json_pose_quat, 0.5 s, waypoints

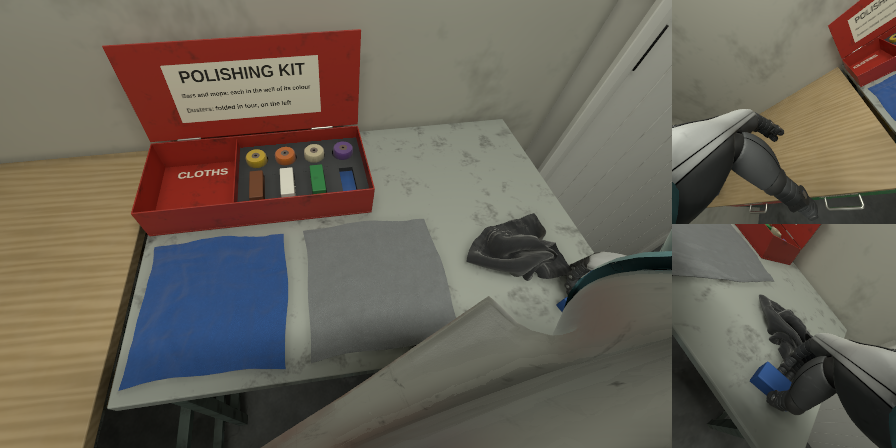R 86 -527 848, -9 1 -100, 98 -17 -9, 23, tips 15 27 124, 21 65 125, 4 66 125. L 334 459 1198, 0 0 -100, -100 0 0, 96, tips 15 12 123, 21 -106 124, 4 -106 125. Base. Head -31 54. Camera 117 -38 1391, 50 -30 -81, -52 -85 0
{"right": {"position": [0.086, -0.527, 0.848], "rotation": [0.032, -0.763, -0.645, 0.031], "gripper": 0.023, "thumb": [0.015, 0.027, 0.124], "index": [0.021, 0.065, 0.125], "middle": [0.004, 0.066, 0.125]}, "left": {"position": [0.334, 0.459, 1.198], "rotation": [0.000, -0.707, 0.707, 0.000], "gripper": 0.096, "thumb": [0.015, 0.012, 0.123], "index": [0.021, -0.106, 0.124], "middle": [0.004, -0.106, 0.125]}, "base": [0.000, 0.000, 0.000], "head": [-0.547, 0.951]}

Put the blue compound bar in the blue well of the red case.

{"right": {"position": [0.102, -0.521, 0.932], "rotation": [0.032, -0.753, -0.656, 0.032], "gripper": 0.009, "thumb": [0.016, 0.042, 0.121], "index": [0.020, 0.055, 0.123], "middle": [0.004, 0.062, 0.124]}, "head": [-0.545, 0.951]}
